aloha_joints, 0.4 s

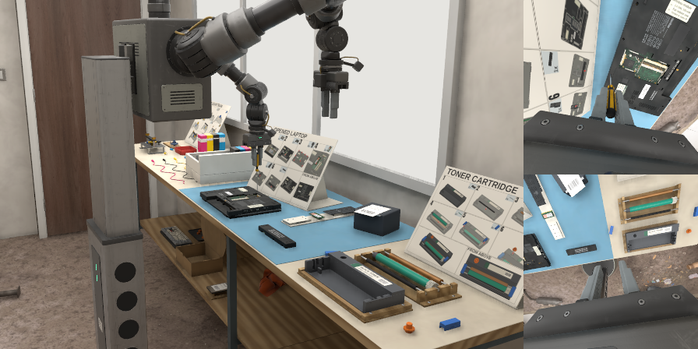R joints 128 40 -123 123 -69 20 -12, 450 -291 1241, 0 0 -100, -1 -100 0, 30. L joints 89 32 -134 76 -47 10 -130, 567 367 955, 0 0 -100, -100 -5 0, 14. Torso joints 931. Base. Camera -498 -1609 1457, 47 85 -24, 88 -48 0
[1.561, 0.564, -2.340, 1.319, -0.812, 0.167, -2.263, 0.12, 2.233, 0.701, -2.152, 2.144, -1.202, 0.345, -0.204, 0.27, 0.931, 0.000, 0.000, 0.000]

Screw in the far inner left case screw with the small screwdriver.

[1.449, 0.629, -2.061, 1.283, -1.002, 0.058, -1.518, 0.00, 2.231, 0.702, -2.153, 2.142, -1.201, 0.344, -0.207, 0.27, 0.932, 0.000, 0.000, 0.000]
